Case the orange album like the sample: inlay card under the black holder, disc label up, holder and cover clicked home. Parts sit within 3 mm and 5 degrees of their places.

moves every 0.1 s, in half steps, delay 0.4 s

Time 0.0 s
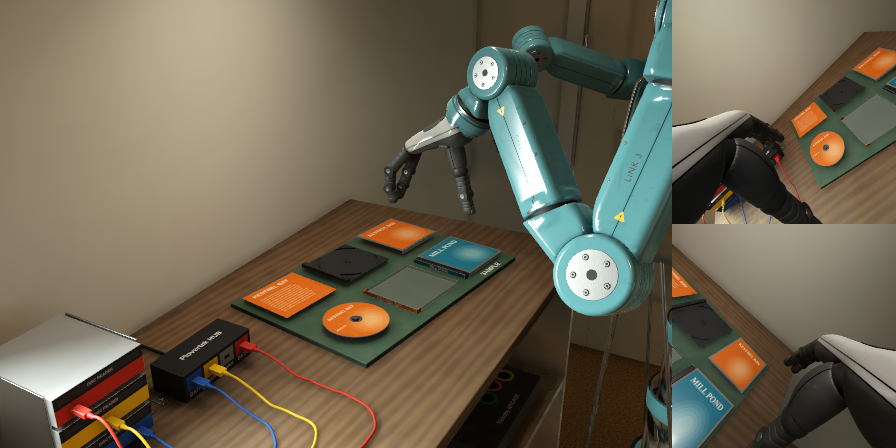C523 R569609610500600500418500558096t515488623i521606624m504606625e659580606 L533596501500600500582500442096t515512623i521394624m504394625e575597439

hold
B500501505
B500505517
B500509533
B499513548
B499516559
B499518565
B499518566
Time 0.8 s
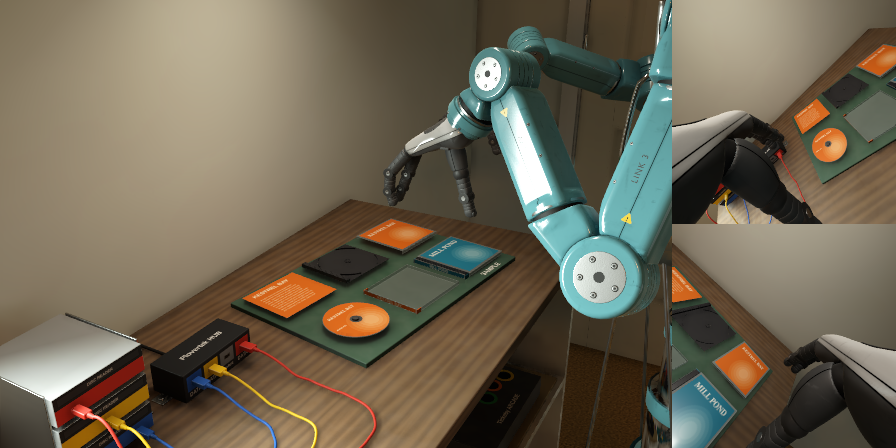C523 R560609603500600500414500552096t515488623i521606624m504606625e652580605 L532596492500600500586500448096t515512623i521394624m504394625e577597434

B499517563
B499515557
B499512546
B500509531
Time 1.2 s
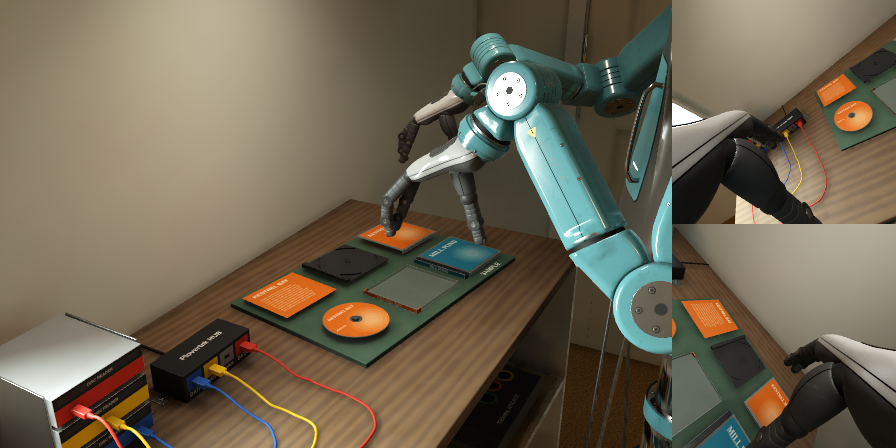C523 R536609577500600500406500534096t515488623i521606624m504606625e628580598 L532596463500600500594500466096t515512623i521394624m504394625e587597415

B500504515
hold
hold
hold
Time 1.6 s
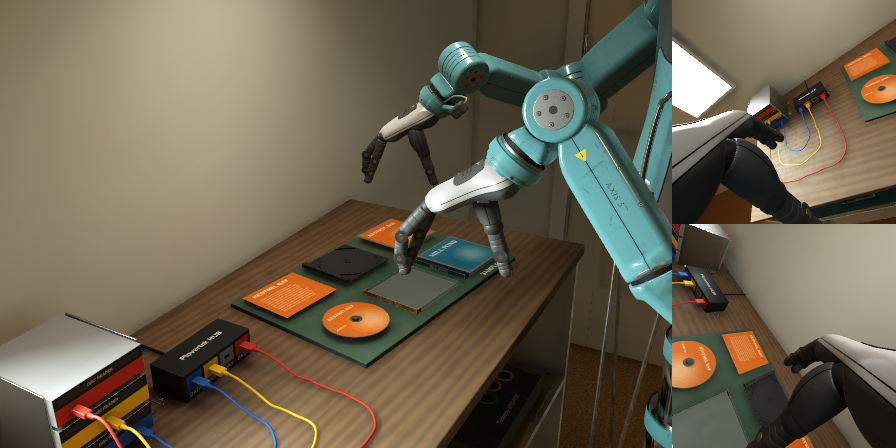C523 R525609558500600500402500522096t515488623i521606624m504606625e610580590 L534596444500600500598500478096t515512623i521394624m504394625e596597403

hold
hold
Rt500498500i500503499m500501500
Rt500492496i500510495m500506497
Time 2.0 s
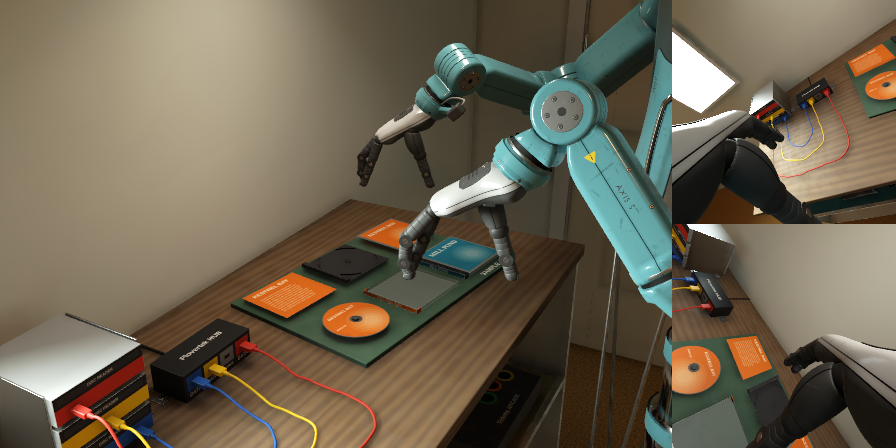C523 R525609559500600500402500521096t515488623i521606624m504606625e610580590 L535596445500600500598500478096t515512623i521394624m504394625e597597403

Rt499484491i500518489m500514491
Rt501480486i500516488m500518487
Rt500483487i500518486m500517486
Rt499490492i500513488m500512491
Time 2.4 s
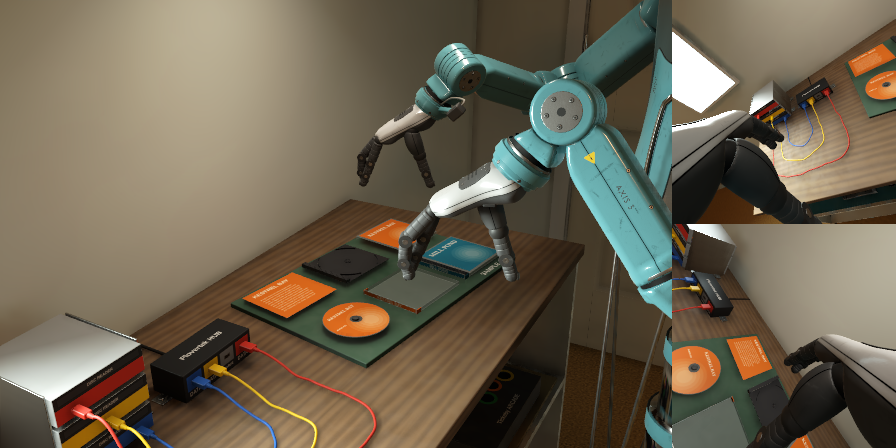C523 R525609559500600500402500521096t515485622i521609623m504608625e610580590 L535596445500600500598500478096t515512623i521394624m504394625e597597403

Rt497496496i500506493m500506495
Rt499499498i500501498
Rt500500499
R500506500t502500500 L500506500
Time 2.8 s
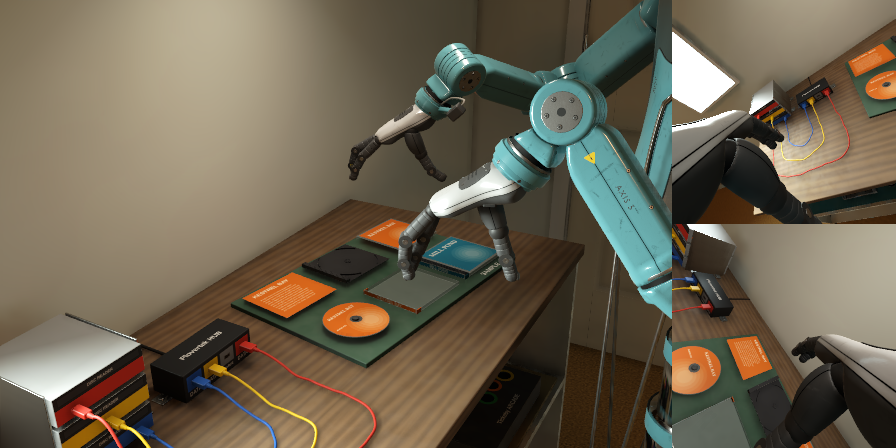C523 R525609559500600500402500521096t515465608i521629609m504628610e610580590 L535596445500600500598500478096t515512623i521394624m504394625e597597403

R500516500e502524492 L500516500e499514497
R500530500e500546487 L500530500e495530498
R500544500e500558487 L500544500e497542497
R499552502e501560487 L497554501e501544494
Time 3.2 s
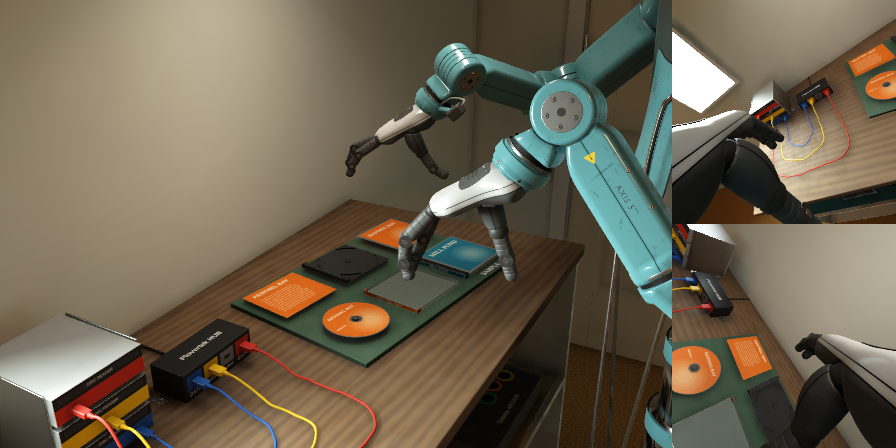C523 R525610559500600500402500521096t514464606i521630607m504630608e610580589 L535597445500600500598500478096t515512623i521394624m504394625e597597403

R500556500e503560488 L497558501499500497500e502544492
R500548500500500500500e500554491 L498554499e499542497
R498542499e498550495 L497548501501500498500e498542499
R500542500e498550495 L497548501501500498500e497544501
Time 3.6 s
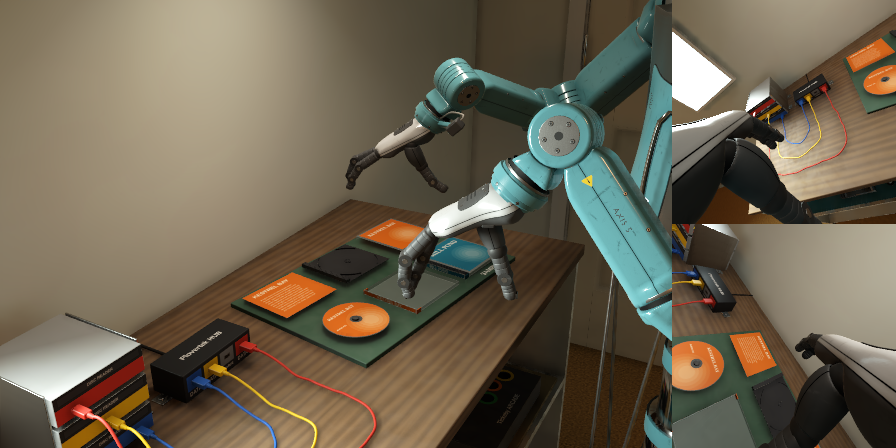C523 R525618559500600500402500522096t515464607i521630607m504630608e611591587 L534606445500600500598500478096t515512623i521394624m504394625e597605402

R500544500e498552495 L497552501499500497500e497544501
R500542500e498552495 L497552501499500497500e495544502
R500540500e495552496 L497552501500500496500e495544502
R500540500e496552494 L498552499500500496500e495544502
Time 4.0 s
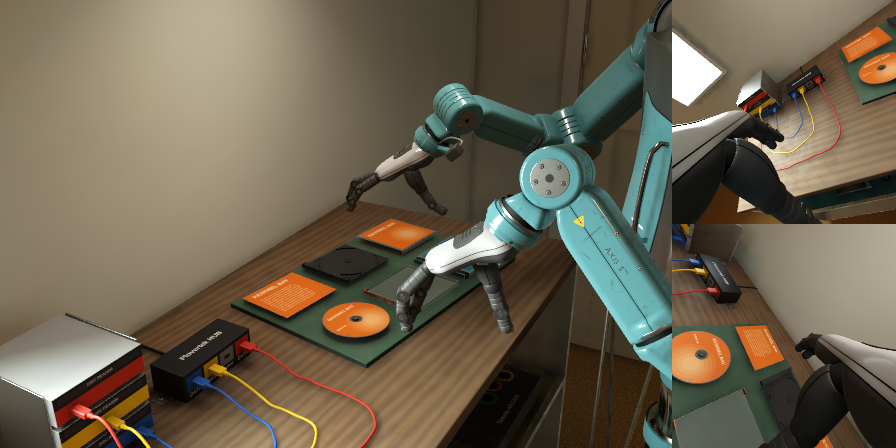C523 R525628559500600500402500522096t515464607i521630607m504630608e611603585 L534617445502600500598498478096t515512623i521394624m504394625e597614401

R500542500e497554492 L498552499499500497500e497544501
R500538500e497552492 L497548501499500497500e493544501
R500526500e493548492 L497534501499500497500e485540504
Re495530491 L500516500e489524504
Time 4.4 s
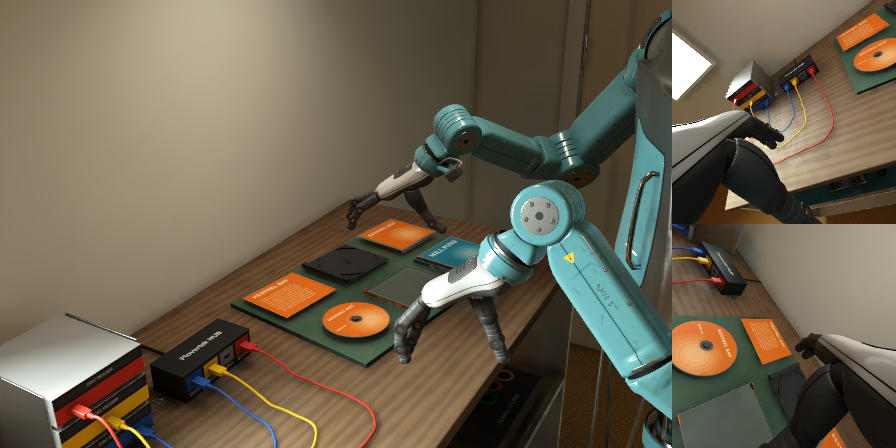C523 R525637559500600500402500522096t515464607i521630607m504630608e610614584 L533628445505600499598495478096t515512623i521394624m504394625e596623401

L500504500e497506501
hold
hold
hold
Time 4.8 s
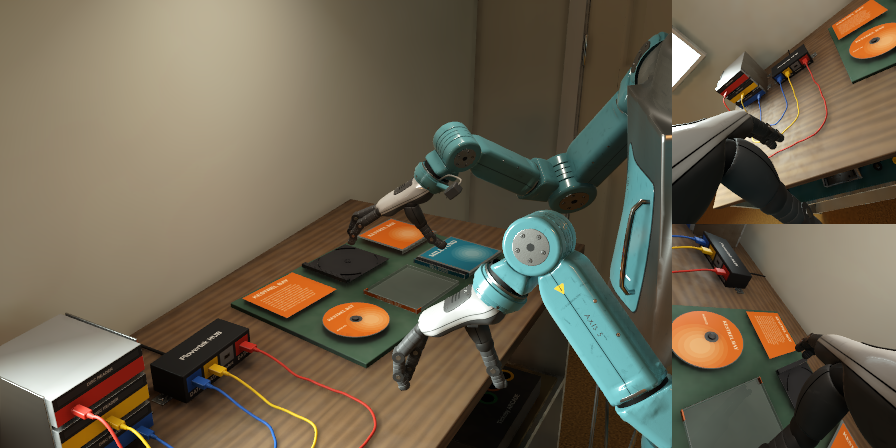C523 R525643559500600500402500522096t515464607i521630607m504630608e609624583 L533635445506600499597493478096t515512623i521394624m504394625e594631402

hold
R480500500494504504500t500504504i500495504m500496504
R458500501485510509500t500510509i500490509m500490509
R438502500479516512500t500512509i500488510m500488510
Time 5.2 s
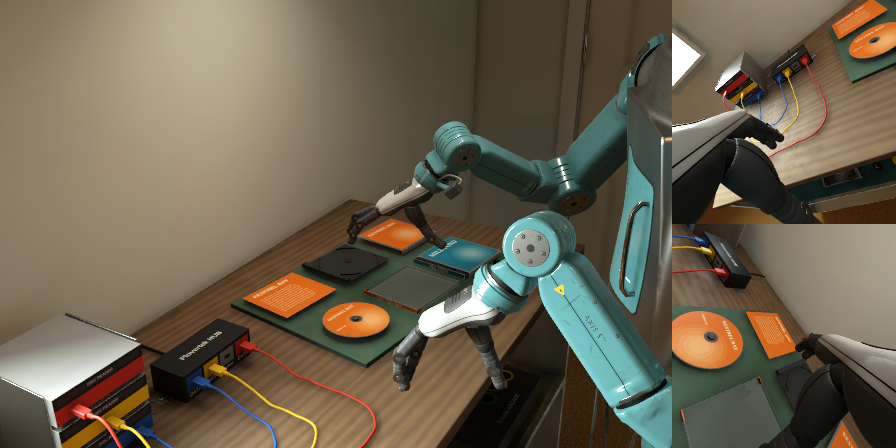C523 R525643559500600500402500522096t515464607i521630607m504630608e609623582 L533635445506600499597493478096t515512623i521394624m504394625e595631402

R428502500475518515500t500510507i500494503m500497501
R423500500475520517500t500497497i500497502m500498501
R420502501474520519500t500497498i500498501m500498502
R420504501474520519500t500498498i500498502
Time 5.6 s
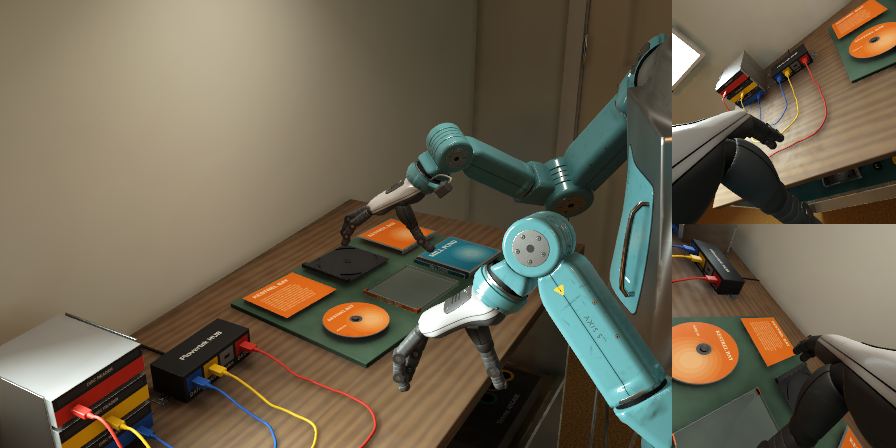C523 R515643558493599489405497530096t515474615i521620616m504620617e606624579 L533635445506600499597493478096t515512623i521394624m504394625e595631402

R425508501475520517500t500501501m500497502
R428512500476518518500t500504502e469492477
R430522499477518516500t500510505i500492503m500495501e470486488
R432536500477518516500t501527509i500481506m500489502e471484491
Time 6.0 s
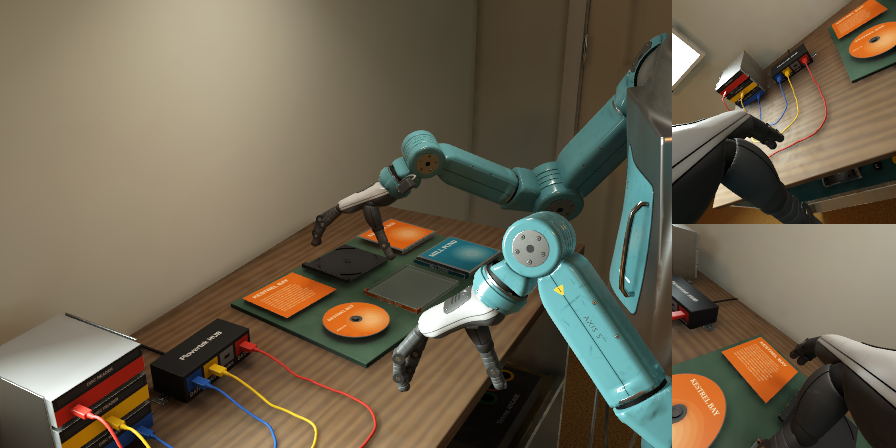C523 R500643558481595474410493542096t515472614i521618617m504619618e599624573 L533635445506600498597493478096t515512623i521394624m504394625e595631402

R435546499478516514500t500502501i500501500m500500501e470482493
R445552499481514513500t500493497i500508497m500505499e471482496
R455550502486512511500t500486495e473482492
R475532502492508507500
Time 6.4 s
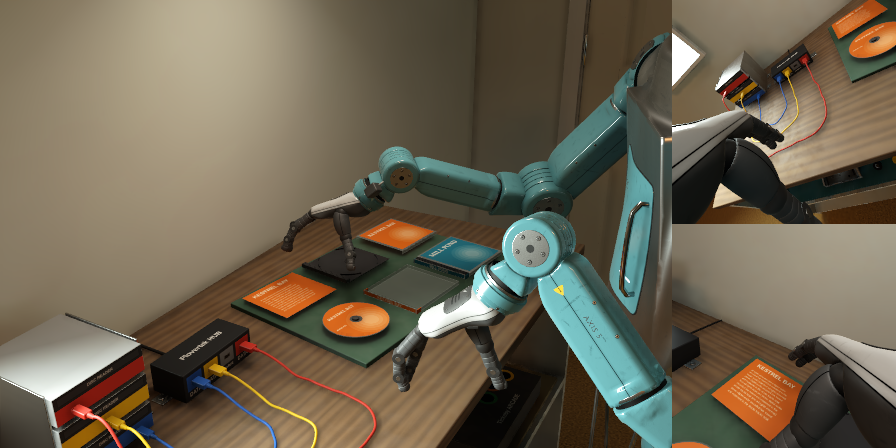C523 R484647557467586462417492555096t515484619i521609620m504613619e593621569 L533635445506600499597493478096t515512623i521394624m504394625e595631402

R491510500
hold
hold
hold
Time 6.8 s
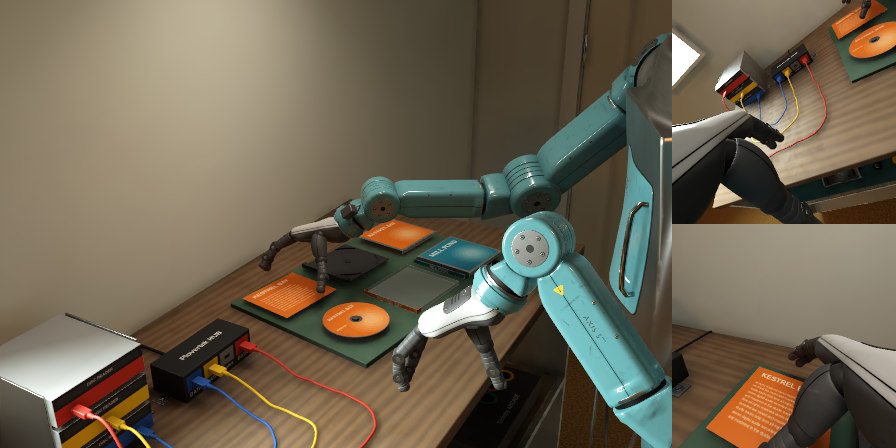C523 R475656557458579456422493562096t515477617i521616617m504618619e587617567 L533635445506600499597493478096t515512623i521394624m504394625e595631402

hold
R497516501
R497532503498500499500
R497536503
R499528502
R500516500
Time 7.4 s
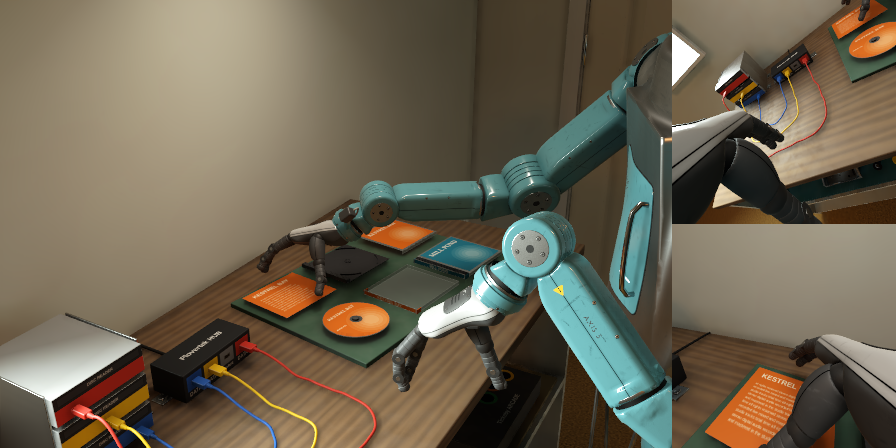C523 R474657557457579456422493562096t515477617i521617617m504618618e587617567 L533635445506600499597493478096t515512623i521394624m504394625e595631402

hold
hold
hold
Rt500505503i500496503m500495503
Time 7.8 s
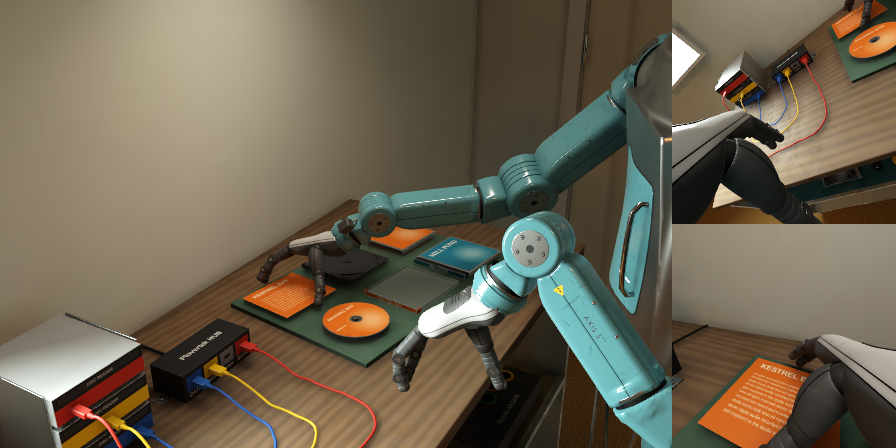C523 R474663557457579455422493562096t515477617i521617617m504618618e586617566 L533636445506600499597493478096t515512623i521394624m504394625e595631402

hold
Ri500495503m500495503
Ri500495503m500495503
hold
Rt499502501
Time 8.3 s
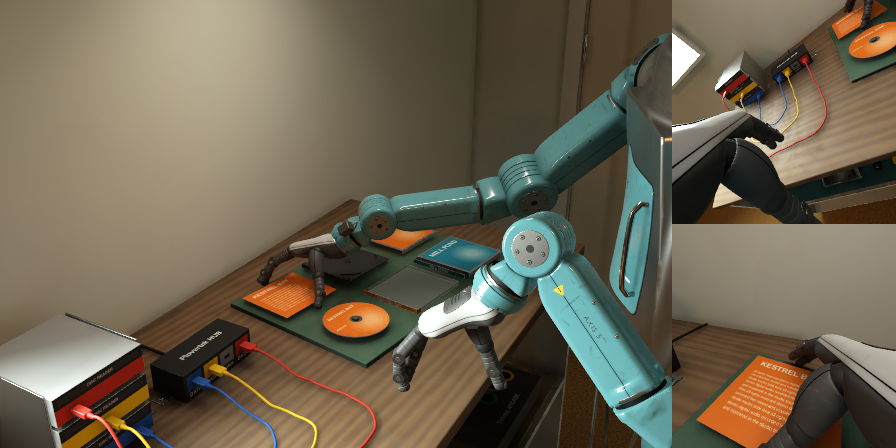C523 R474663557457578455422493562096t516479618i521614619m504615621e586617565 L533636445506600499597493478096t515512623i521394624m504394625e595631402

R501504498m500498501
Ri500499500
Rt499503501m500497501
hold
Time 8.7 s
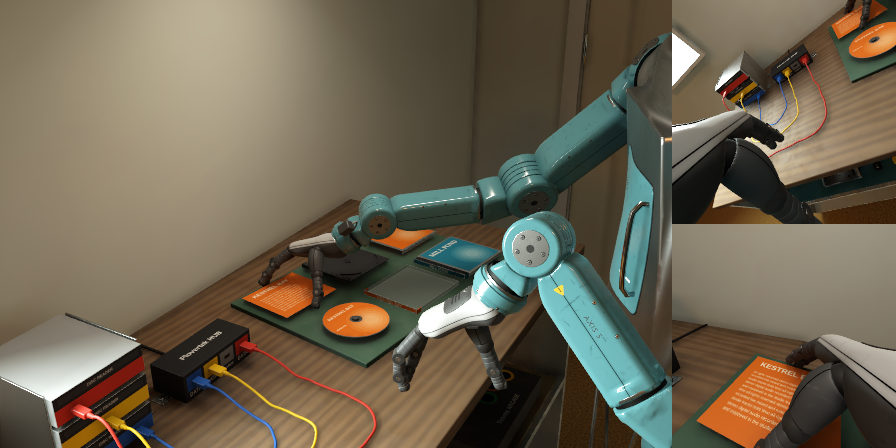C523 R474663557457578455422493563096t516481620i521609622m504613623e586617566 L533635445506600499597493478096t515512623i521394624m504394625e595631402

hold
R499502497
Ri500499501
R499500497
R500496500
R500486500
R504472500
R528468502503500499500
R554474507503500497500
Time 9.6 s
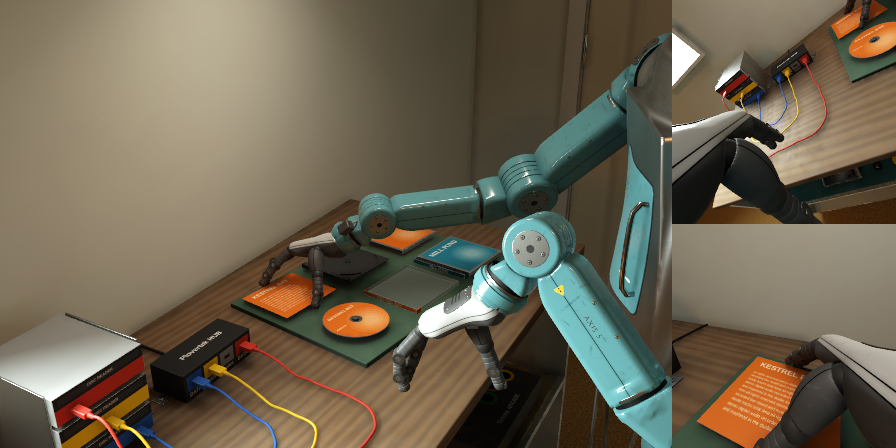C523 R474662557457579455422493562096t515482620i521608623m504612623e586617566 L533636445506600499597493478096t515512623i521394624m504394625e595631402

R579488510504500495500
R592498509507500494500
R599502510507500494500
R601504511505498494500e587522536
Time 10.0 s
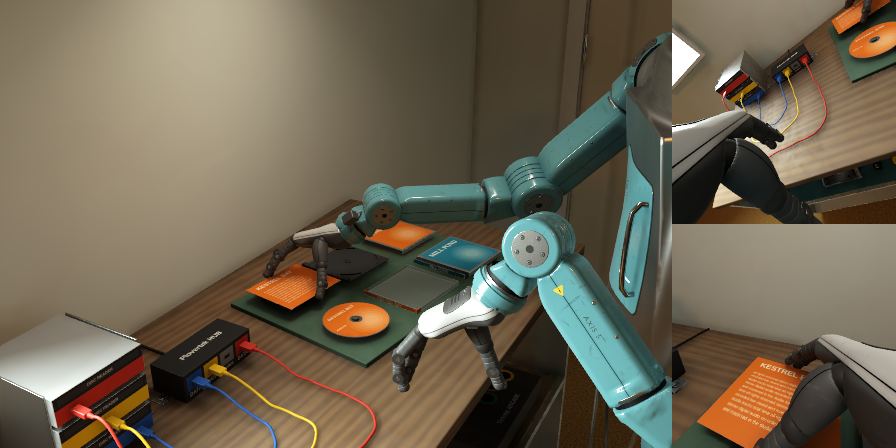C523 R480657558458580456422493563096t515482620i521608623m504612623e592620569 L533636445506600499597493478096t515512623i521394624m504394625e595631402

R601504511505498494500e586514537
R601504511506500492500e586508533
R600504508508500493500
R597506509507498494500
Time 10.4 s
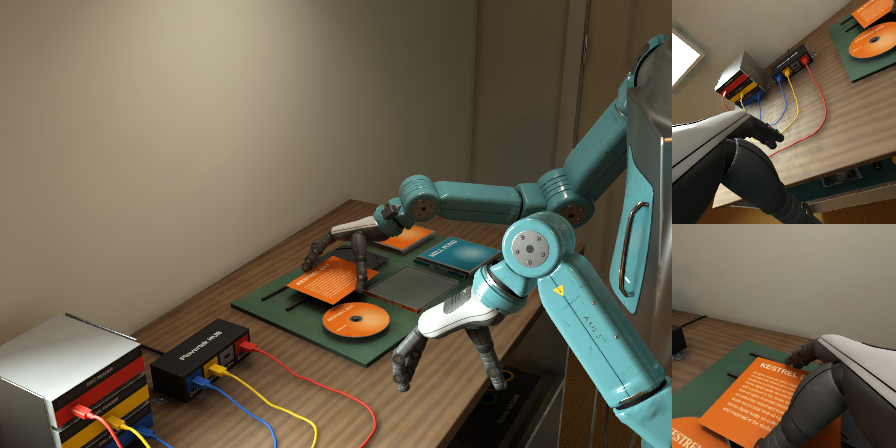C523 R500657560461583460422493562096t515482620i521608623m504612623e610627575 L533636445506600499597493478096t515512623i521394624m504394625e595631402

R584506508504498495500
R567504507502500495500
R538502504502500496500
hold
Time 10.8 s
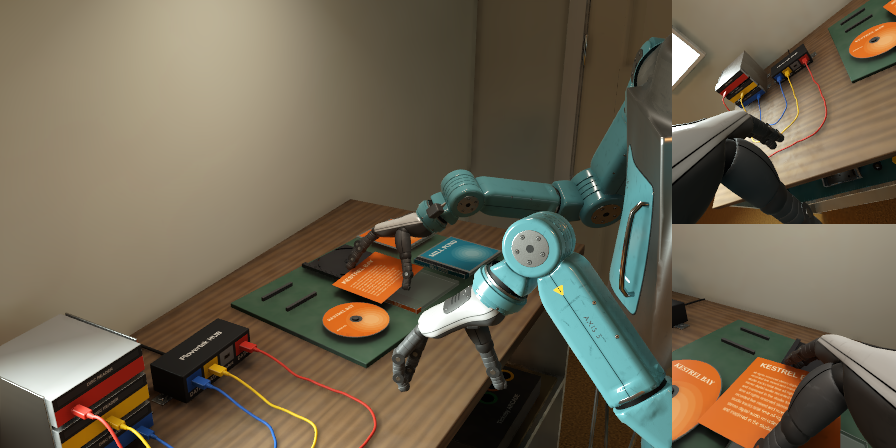C523 R521658563465587465422493562096t515482620i521608623m504612623e629629581 L533636445506600499597493478096t515512623i521394624m504394625e595631402

hold
hold
hold
R509504491
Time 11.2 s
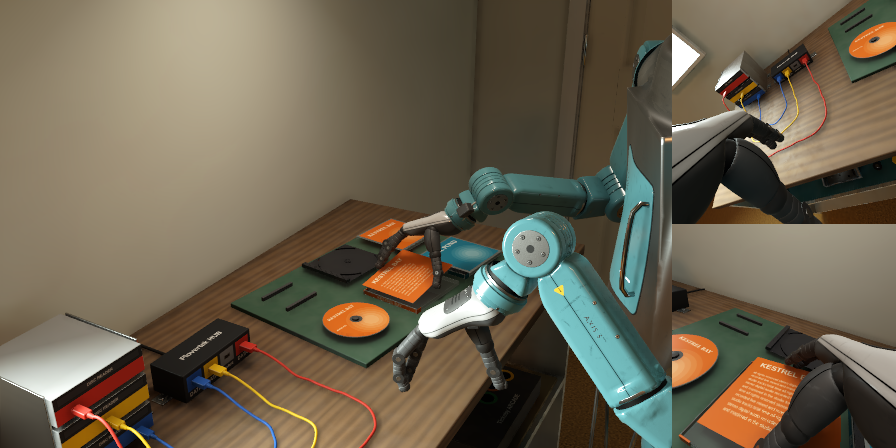C523 R531658564467588466421494562096t515482620i521608623m504612623e637628583 L533636445506600499597493478096t515512623i521394624m504394625e595631402

R514506484499502502500
R510506487
hold
R500500500
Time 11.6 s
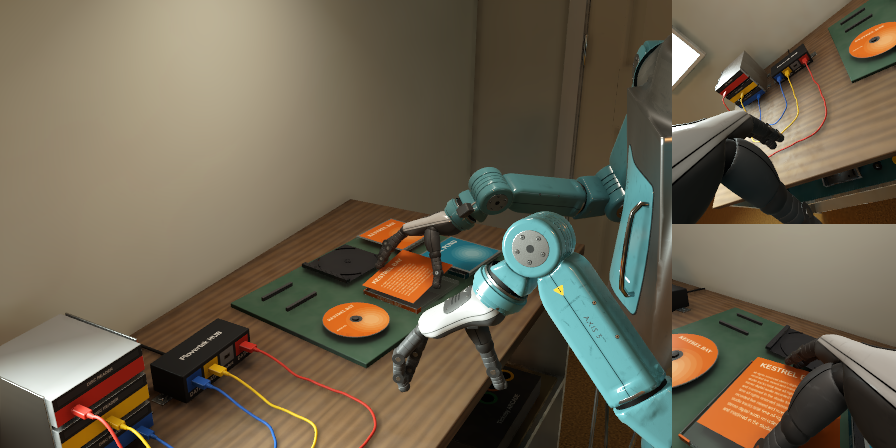C523 R531658563467588466421494561096t515482620i521608623m504612623e637628583 L533636445506600499597493478096t515512623i521394624m504394625e595631402

hold
hold
R499508497
R495514496501500498500
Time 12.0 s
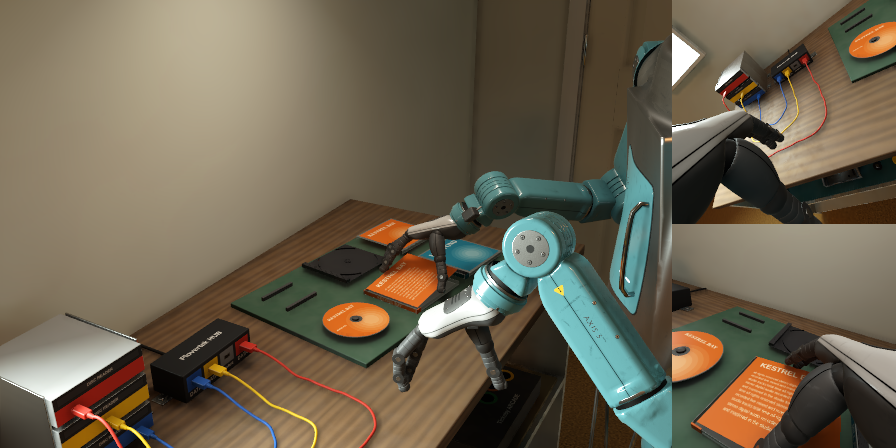C523 R533659562466588466422494562096t515482620i521608623m504612623e639629581 L533636445506600499597493478096t515512623i521394624m504394625e595631402

R495512496
R499504497
hold
hold
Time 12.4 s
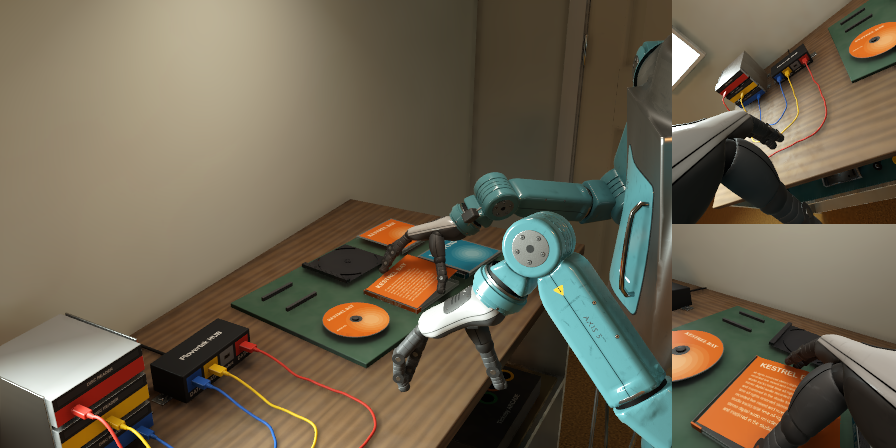C523 R532661561466588466422494562096t515482620i521608623m504612623e639629580 L533636445506600499597493478096t515512623i521394624m504394625e595631402

hold
hold
Rt500501500m500499500
Rt500501500m500500501
Rt500499499i500501499m500501499
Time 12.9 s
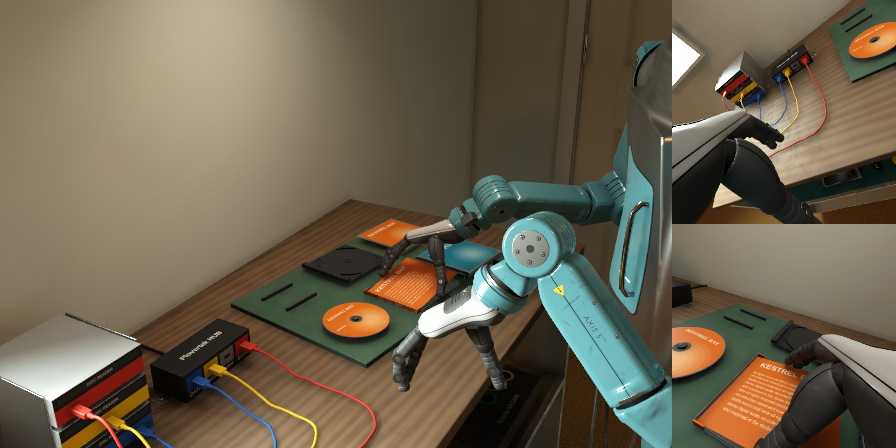C523 R532661561467588466422494562096t515482620i521608623m504612623e638629580 L533636445506600499597493478096t515512623i521394624m504394625e595631402

Rt500498499i500502499m500502499
Rt500497498i500503498m500502498
Rt500496498i500504498m500503498
Ri500507496m500503497
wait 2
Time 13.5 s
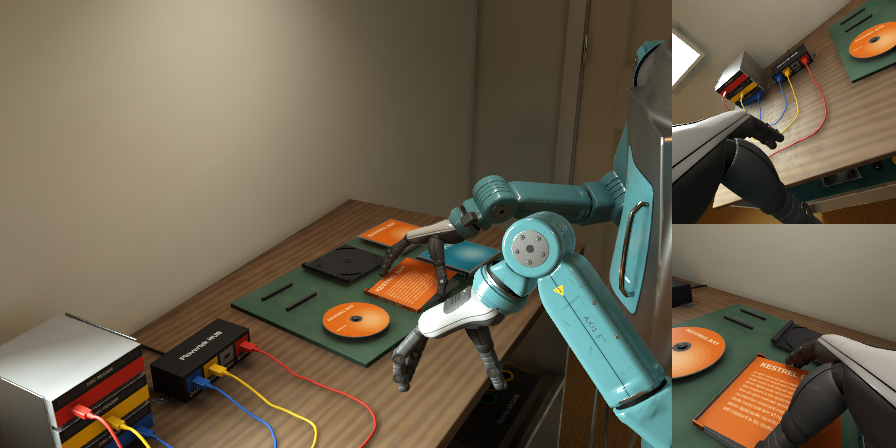C523 R532661561467588466422494562096t516480618i521610622m504615622e638629580 L533636445506600499597493478096t515512623i521394624m504394625e595631402

hold
hold
hold
R490480507499500502500t497497498i500503497m500503498
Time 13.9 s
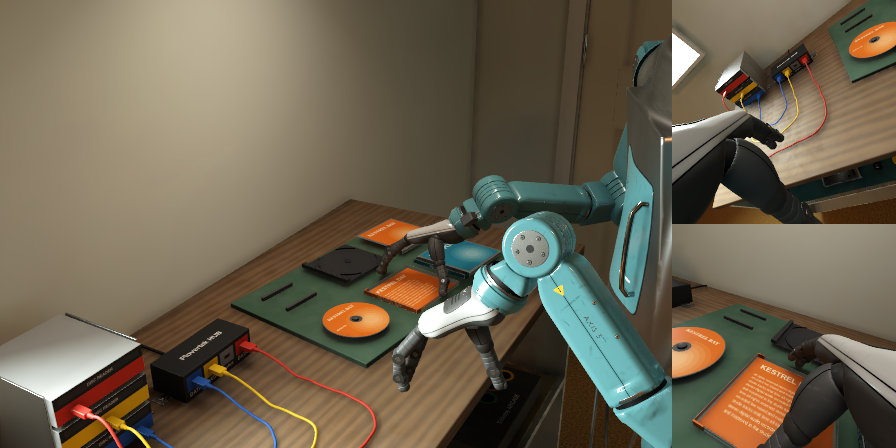C523 R532661561467588466422494562096t516477617i521616618m504617619e638629580 L533636445506600499597493478096t515512623i521394624m504394625e595631402

R477462516
R452470533496500505500i500503498m500502498e458488525
R428492546492500507500t502499499e444486525
R417502557490500507500
R414502557490500507500
R415502556491500509500
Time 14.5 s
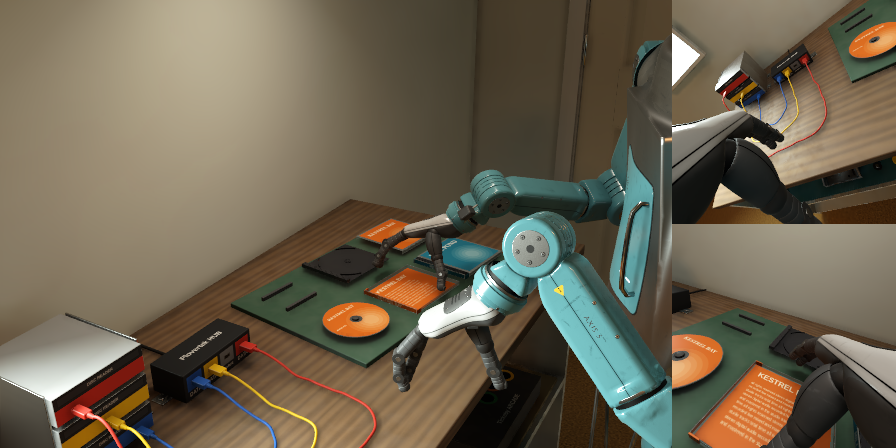C523 R529656563465587466422494562096t513475616i521618616m504620617e634628583 L533635445506600499597493478096t515512623i521394624m504394625e595631402

R418504555491500509500
R427504548492500507500
R443502538495500506500
R468500521
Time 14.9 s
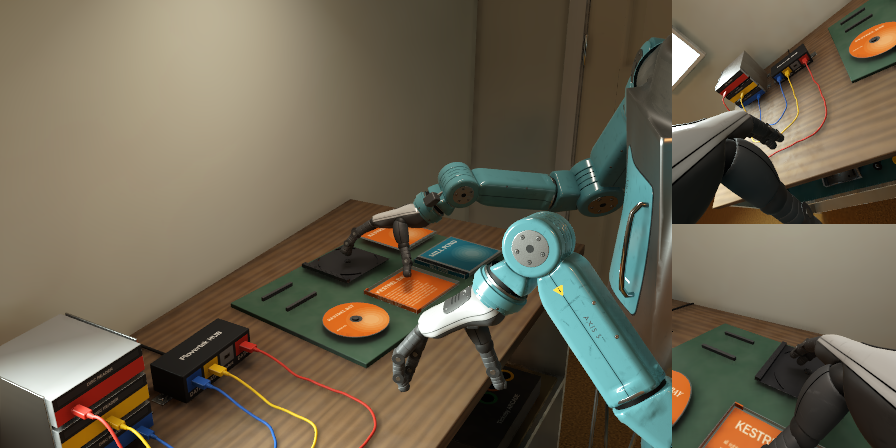C523 R511656574461583460422494562096t515474615i521620616m504620617e620624587 L533635445506600499597493478096t515512623i521394624m504394625e595631402

hold
hold
hold
R500502500
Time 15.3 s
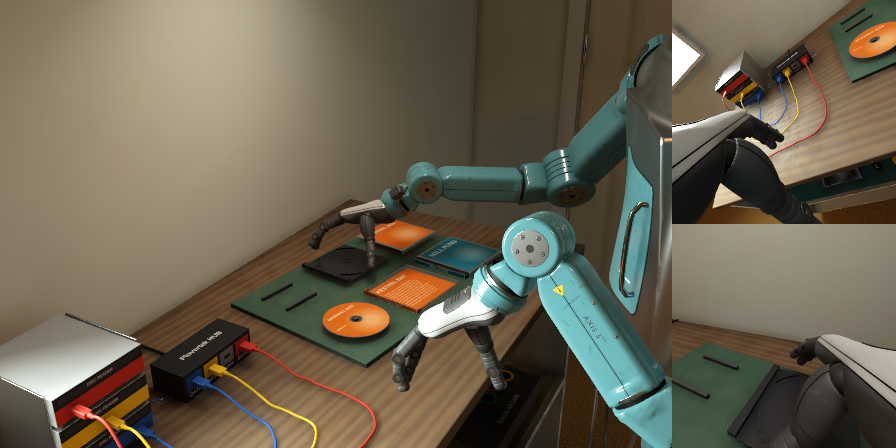C523 R497657583458579455422494562096t515474615i521620616m504620617e609620588 L533636445506600499597493478096t515512623i521394624m504394625e595631402

R500504500
R501516498
R501528498
R501532498
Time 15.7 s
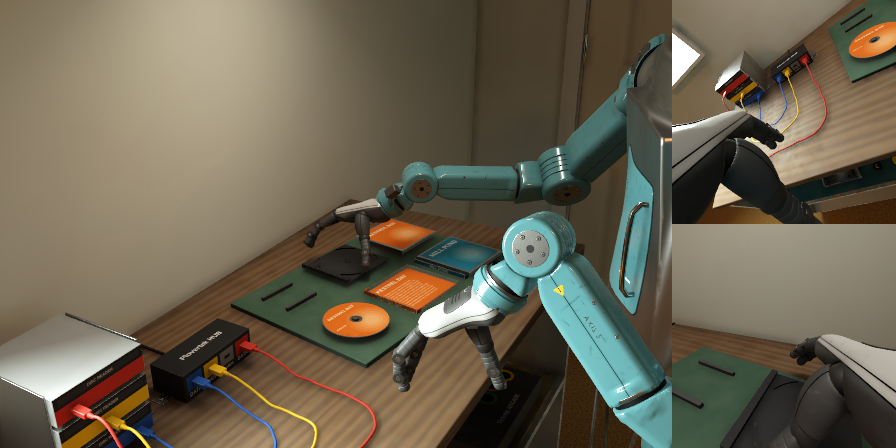C523 R497657584457579456422493563096t515474615i521620616m504620617e609620588 L533636445506600499597493478096t515512623i521394624m504394625e595631402

R499526497
R499516497
R500506500
hold
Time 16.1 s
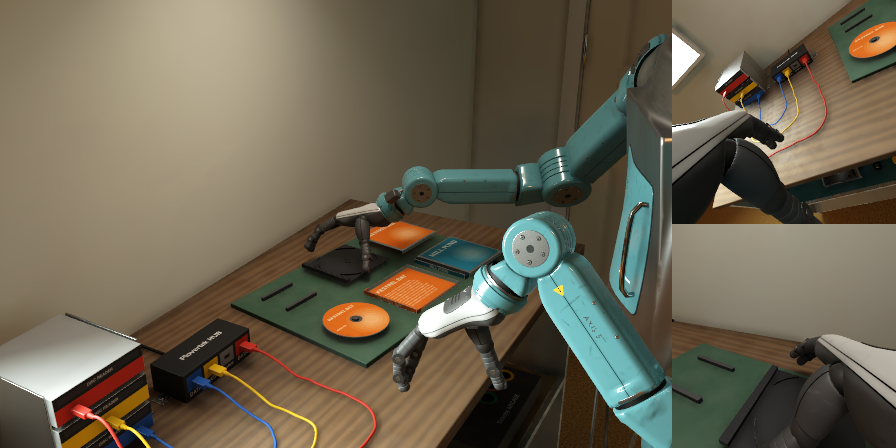C523 R497660584457579456422493563096t515474615i521620616m504620617e609621586 L533636445506600499597493478096t515512623i521394624m504394625e595631402

hold
hold
Rt500502502i500496503m500498502
Rt500505503i500494504m500495504
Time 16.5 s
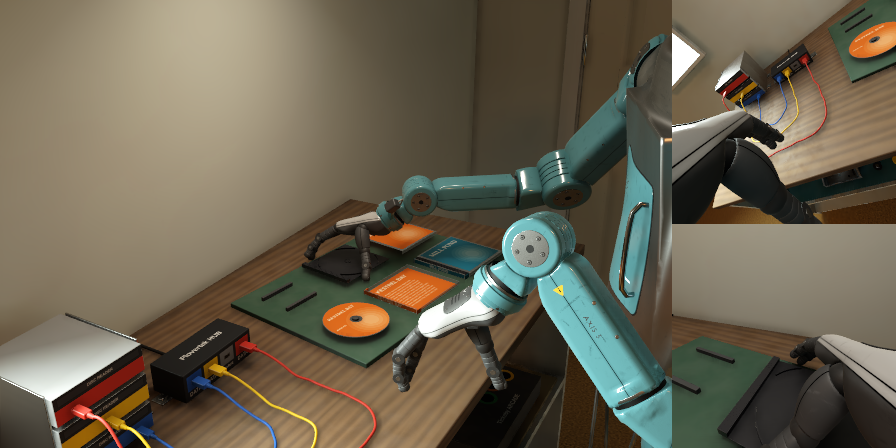C523 R497663583457579456422493563096t515474615i521620616m504620617e609621586 L533636445506600499597493478096t515512623i521394624m504394625e595631402

Ri500494504
Ri500494504m500494504
Rm500495503
Rt500501501
Rt500502501
Rt500503502
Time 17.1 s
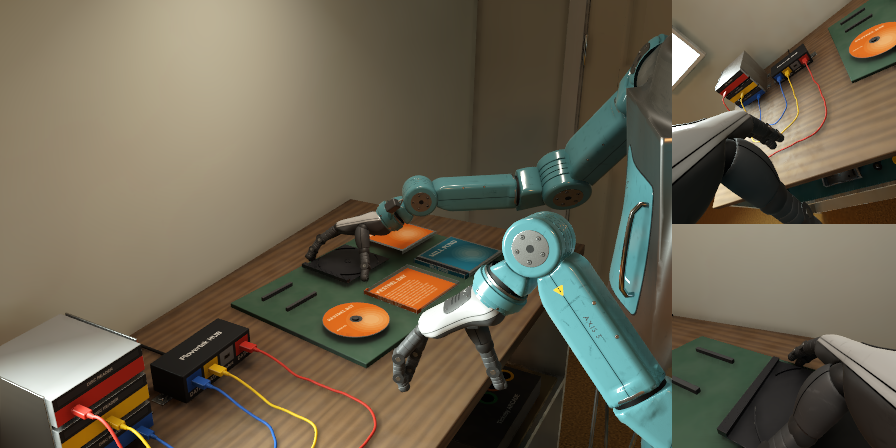C523 R497663583457579456422493563096t515479618i521613620m504616621e609621586 L533636445506600499597493478096t515512623i521394624m504394625e595631402

Rt499504502
Rt499505502i500497501m500496501
Rt499507502i500493503m500495501
Rt499506502i500494502
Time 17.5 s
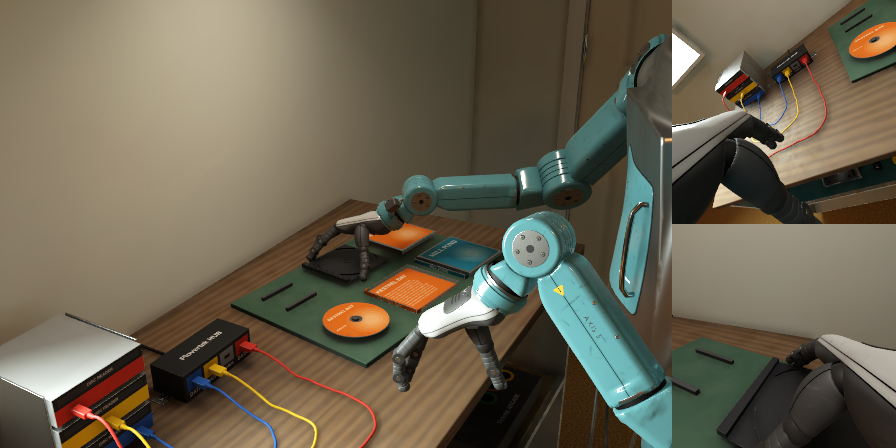C523 R497663583457579456422493563096t516480619i521611622m505614622e609621586 L533636445506600499597493478096t515512623i521394624m504394625e595631402

hold
hold
Ri500502499
Rt499504502i500504499
R500496500t499503501
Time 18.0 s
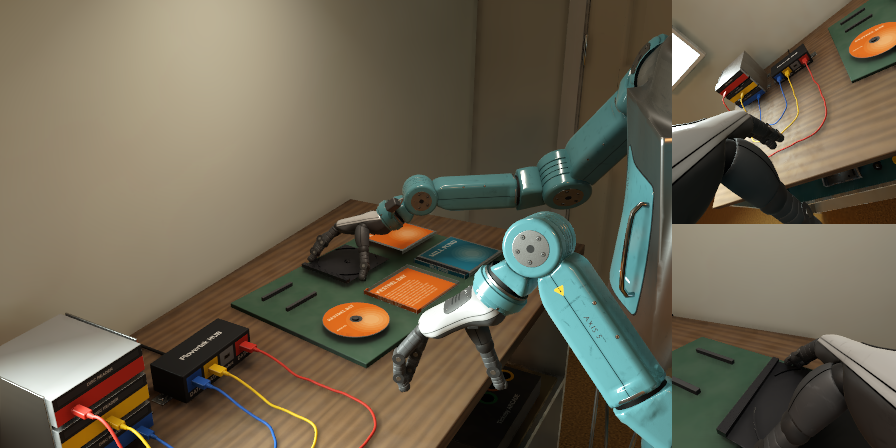C523 R497663583457579455422493563096t516481620i521604625m505613622e609621586 L533636445506600499597493478096t515512623i521394624m504394625e595631402

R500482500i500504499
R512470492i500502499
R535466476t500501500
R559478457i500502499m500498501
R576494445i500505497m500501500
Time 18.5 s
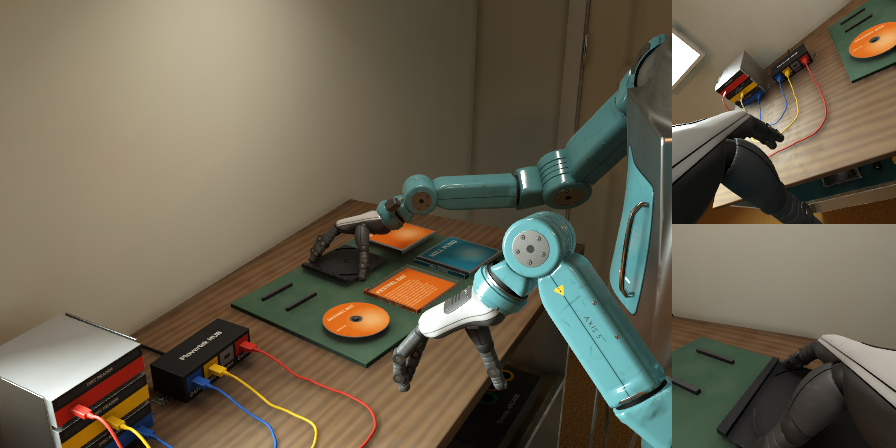C523 R497661583458579456422493563096t516482620i521605625m504613622e609621586 L533636445506600499597493478096t515512623i521394624m504394625e595631402

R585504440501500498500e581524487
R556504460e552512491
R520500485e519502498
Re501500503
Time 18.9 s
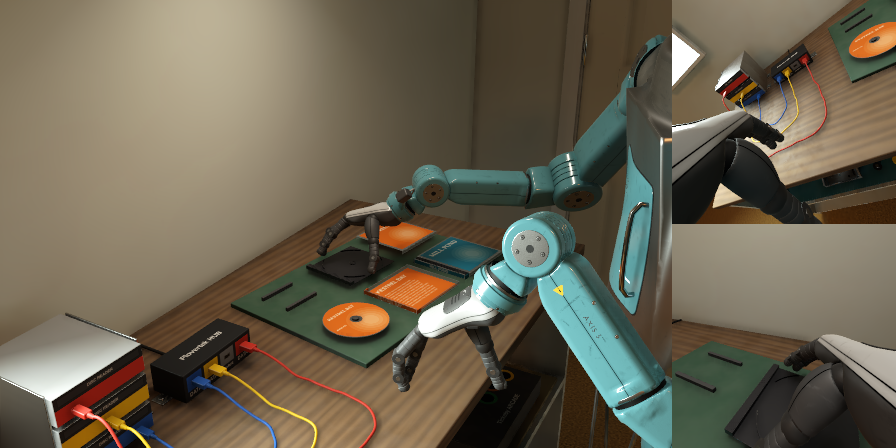C523 R508657575457579456422493563096t516483620i521607623m504610623e621625585 L533636445506600499597493478096t515512623i521394624m504394625e595631402

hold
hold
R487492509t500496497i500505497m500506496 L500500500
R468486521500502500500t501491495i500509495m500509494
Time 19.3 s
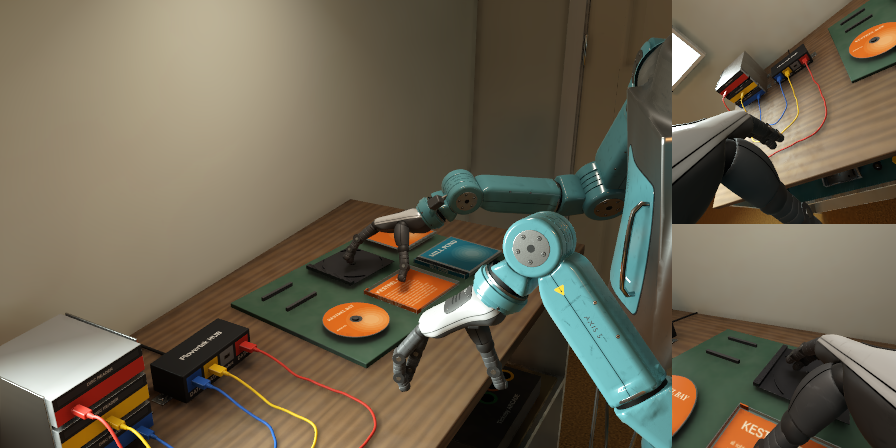C523 R515657570458579456422493563096t516483620i521610621m504610623e627627584 L533636445506600499597493478096t515512623i521394624m504394625e595631402

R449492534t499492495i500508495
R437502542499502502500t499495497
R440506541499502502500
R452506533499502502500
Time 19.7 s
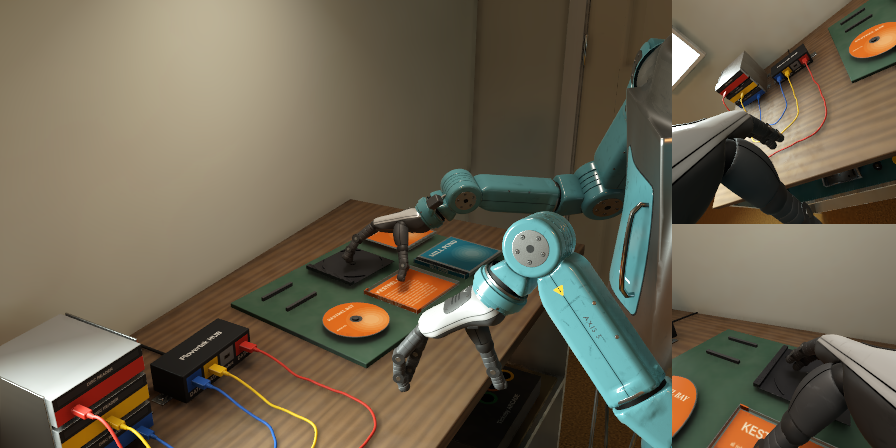C523 R512656572458579456423493563096t516479618i521615619m504615620e624626585 L533636445506600499597493478096t515512623i521394624m504394625e595631402

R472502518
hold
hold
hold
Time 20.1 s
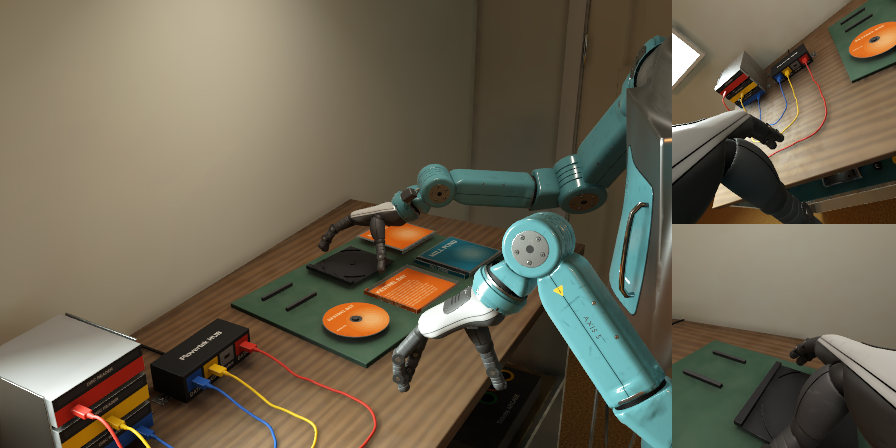C523 R501656579457579456423493564096t515474615i521619616m504619617e613623586 L533636445506600499597493478096t515512623i521394624m504394625e595631402

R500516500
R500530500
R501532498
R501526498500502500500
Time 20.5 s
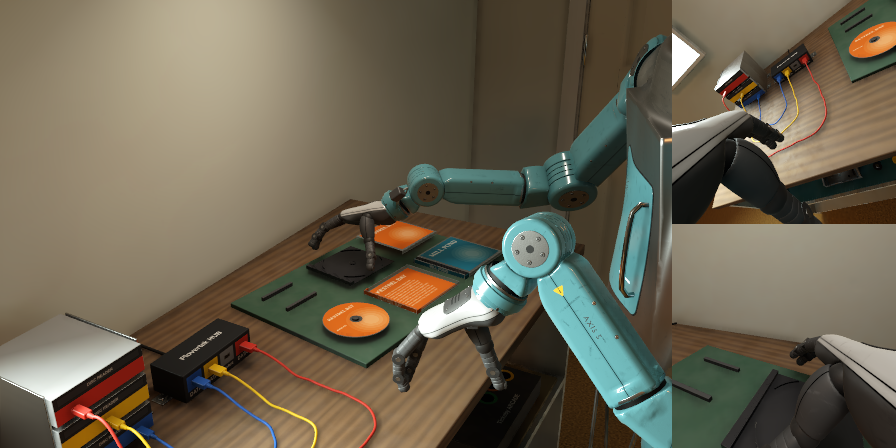C523 R499657581456579456424493564096t515474615i521619616m504619617e612622586 L533636445506600499597493478096t515512623i521394624m504394625e595631402

R500516500
hold
hold
hold
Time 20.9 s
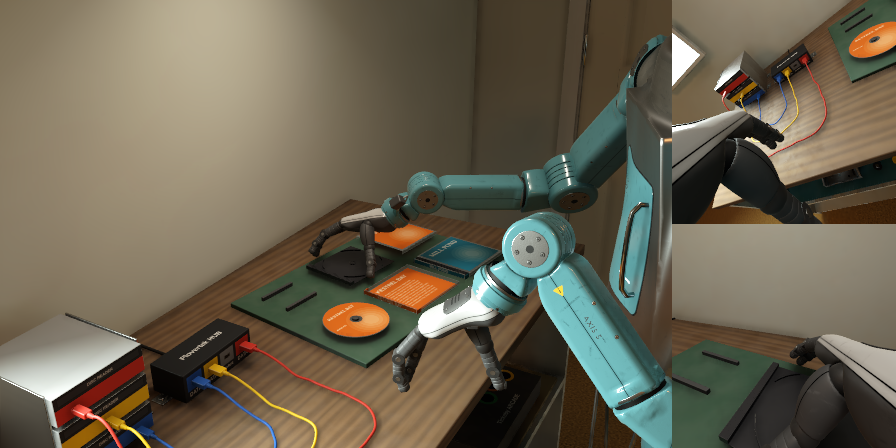C523 R499662581456579457424493565096t515474615i521619616m504619617e612623584 L533636445506600499597493478096t515512623i521394624m504394625e595631402

Rt500504502i500496503m500495503
Rt500505503
Ri500495503m500495503
Ri500495503m500496503
Rt500502501i500495503m500496503
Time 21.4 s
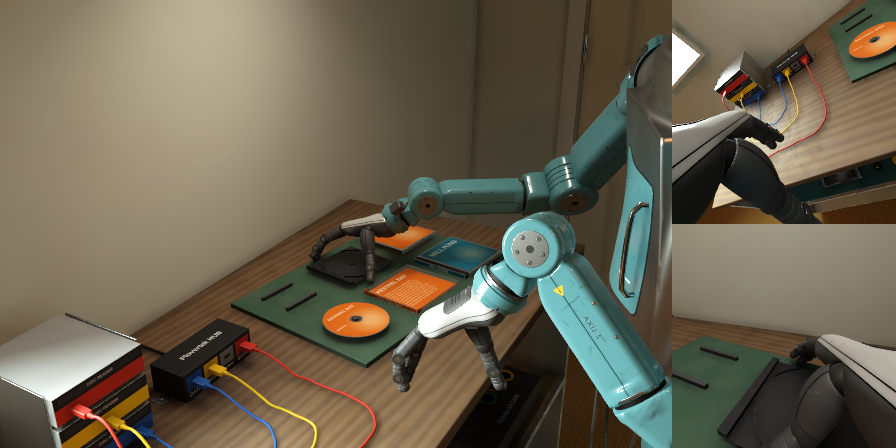C523 R499663581456579457424493565096t515475615i521618616m504619618e611624584 L533636445506600499597493478096t515512623i521394624m504394625e595631402

Rt500502501
Rt500503502m500499500
Rt500501500m500498500
Rt500503501i500498500m500497500
